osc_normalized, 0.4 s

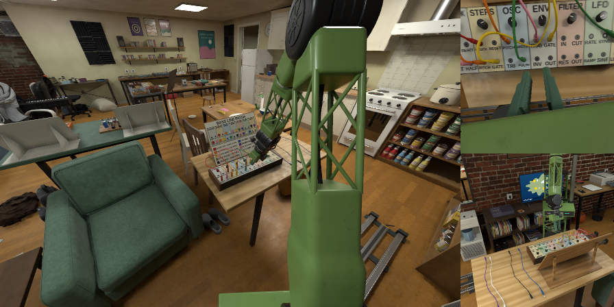R 748 29 921, 36 15 -92, 62 -78 11, 22. Base. Head -2 35. Camera 28 192 1493, 82 -3 -57, -3 -100 0

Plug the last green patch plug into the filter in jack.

[0.077, -0.047, -0.006, -0.126, 0.071, 0.101, 0.57, 0.000, 0.000, 0.000, 0.000, 0.000]
